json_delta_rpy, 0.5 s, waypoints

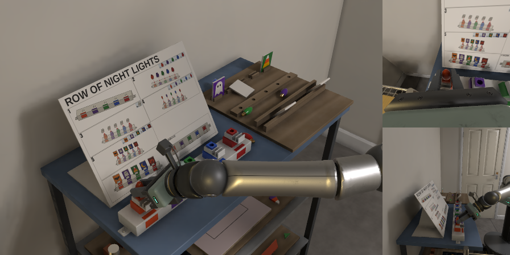R 834 348 963, 80 -20 -56, -24 -97 0, 23. Base. Camera 493 1015 1703, 24 -76 -61, -95 -30 0

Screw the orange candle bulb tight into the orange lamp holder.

{"arm": {"position": {"x": -0.4, "y": -0.2, "z": -3.1}, "rotation": {"roll": 0.0, "pitch": 0.5, "yaw": -1.0}, "grip": 0.28}, "base": {"forward": 0.1, "left": 0.0, "turn_left": 0.0}}
